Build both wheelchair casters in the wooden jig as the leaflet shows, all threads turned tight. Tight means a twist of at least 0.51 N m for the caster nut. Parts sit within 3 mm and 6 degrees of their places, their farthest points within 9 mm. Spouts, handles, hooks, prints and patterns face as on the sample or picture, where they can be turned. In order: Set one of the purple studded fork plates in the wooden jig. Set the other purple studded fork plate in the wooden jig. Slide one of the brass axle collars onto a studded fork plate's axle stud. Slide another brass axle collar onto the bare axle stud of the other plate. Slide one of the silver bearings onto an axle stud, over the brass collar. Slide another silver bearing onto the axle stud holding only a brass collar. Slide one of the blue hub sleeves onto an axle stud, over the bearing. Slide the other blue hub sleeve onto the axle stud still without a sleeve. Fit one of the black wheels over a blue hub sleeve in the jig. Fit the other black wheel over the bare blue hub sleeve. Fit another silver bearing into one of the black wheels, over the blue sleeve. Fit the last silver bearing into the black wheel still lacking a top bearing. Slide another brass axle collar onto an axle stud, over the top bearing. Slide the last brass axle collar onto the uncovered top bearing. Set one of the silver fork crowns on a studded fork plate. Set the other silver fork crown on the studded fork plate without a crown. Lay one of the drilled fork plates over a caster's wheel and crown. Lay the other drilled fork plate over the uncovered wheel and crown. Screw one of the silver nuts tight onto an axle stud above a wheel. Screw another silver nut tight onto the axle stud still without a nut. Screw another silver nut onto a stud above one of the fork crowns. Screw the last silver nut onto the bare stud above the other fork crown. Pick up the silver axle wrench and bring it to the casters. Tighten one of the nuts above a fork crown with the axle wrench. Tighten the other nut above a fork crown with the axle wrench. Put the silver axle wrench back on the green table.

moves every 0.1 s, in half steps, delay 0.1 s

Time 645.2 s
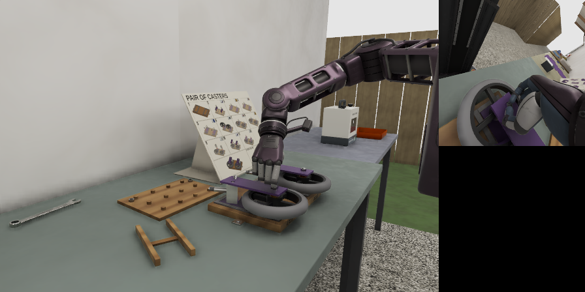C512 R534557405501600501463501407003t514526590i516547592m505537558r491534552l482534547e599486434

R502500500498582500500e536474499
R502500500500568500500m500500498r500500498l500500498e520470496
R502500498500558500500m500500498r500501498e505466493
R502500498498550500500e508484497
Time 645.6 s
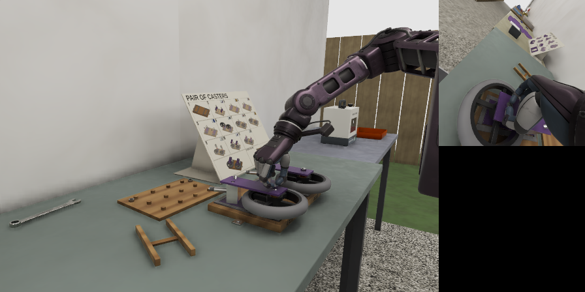C512 R534557406501600501417501445003t514526590i515547592m506537555r491534550l482534545e607479434

R502500496498548500500e520520504
R502502496500552500500m500501499r500501498l500501499
R502502496500558500500
R502500498502566500500
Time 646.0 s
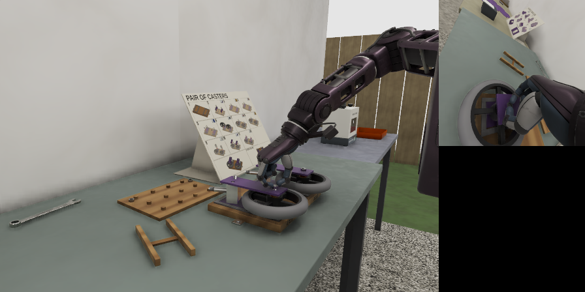C512 R534557406501600500402501482003t514526590i515547593m506538553r492535548l482534544e612484435

R502500498502578502500
R504502498500592502500e472544501
R504500496500604502500e438524498
R501500494500608500500e401490489
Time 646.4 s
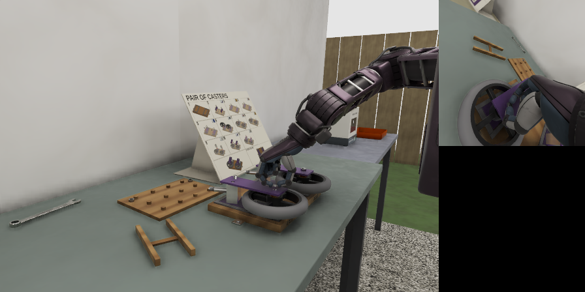C512 R535557407500600499408501539003t514527590i515547593m506538553r492535547l482535543e607492436

R501502492500604500500e367428470
R501500494502572500500e390414466
R500500496504534500500
hold
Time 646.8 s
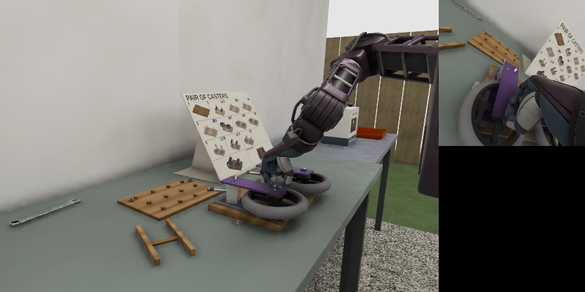C512 R535557407500600499445500583003t514527590i515548593m506538553r492535547l482535543e589482431

hold
R500500496
Rt501503499i501494497e498494498
R500498496t500501500i500499500e493486495
